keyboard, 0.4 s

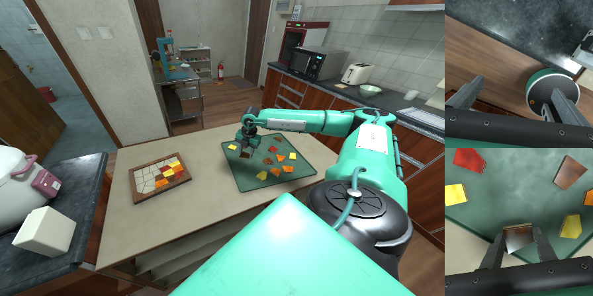R 120 524 536, 1 100 1, 87 0 -50, 45. L -639 371 -13, 0 100 0, 79 0 61, 110. Base. Head -37 42. Camera 1428, 0 67 74, 100 0 0

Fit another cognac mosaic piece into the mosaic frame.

R> a94 r2 w5 e7 x10
